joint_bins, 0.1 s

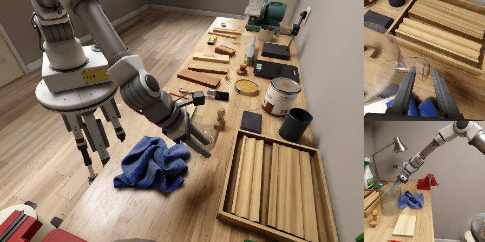R joints -10 47 10 88 52 30 89, 607 299 89, 25 59 -77, 90 -43 -4, 32. Torso joints 360. Camera 876 85 508, -64 33 -69, 43 90 3

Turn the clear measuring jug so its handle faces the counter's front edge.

128 129 128 127 128 128 128 69 128
